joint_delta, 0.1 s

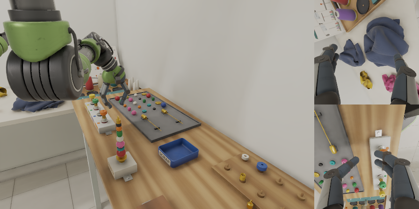R joints -29 -6 104 -35 -82 -113, 433 -95 109, -2 2 -100, -79 61 3, 35, tips 0 -26 146, 12 26 147, -12 26 147. L joints 28 8 94 -6 -108 -8, 521 467 148, 49 27 -83, -80 -25 -55, 126, tips 0 75 145, 12 -74 147, -12 -74 147. Torso joints 812. Base. Camera -157 -542 419, 84 37 -40, 41 -91 1

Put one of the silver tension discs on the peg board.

R418554444489474538499i500500500m500500500 B500500500
